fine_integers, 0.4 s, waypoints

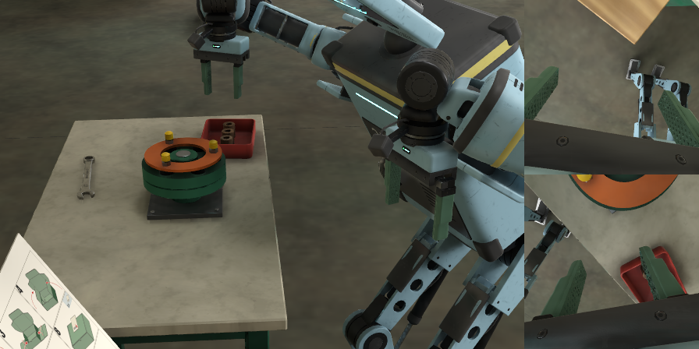R 383 -292 225, 1 0 -100, 69 -73 1, 60. L 361 393 250, 0 0 -100, 0 -100 0, 110. Base. Camera 993 1224 817, -38 -82 -44, -90 43 -2
38342,-29231,22472,29123,11617,112,5970,36137,39301,25014,31409,5,67,11000,0,0,0

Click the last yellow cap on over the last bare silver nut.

35923,-32403,23489,30355,7995,-40,5970,36152,39322,24975,31416,5,57,11000,1,3,1
